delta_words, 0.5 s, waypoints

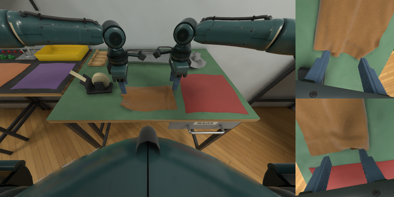R 118 326 367, 1 100 -1, -5 1 100, 50. L -103 326 345, -1 100 0, 4 0 -100, 51. Base. Head 0 50. Camera 1228, 0 77 64, 100 0 0

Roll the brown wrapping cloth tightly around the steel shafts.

R left 6 down 21 away 4 tipaway 3 L left 1 down 21 away 5 tipaway 3 close 7 B500500500 E501500
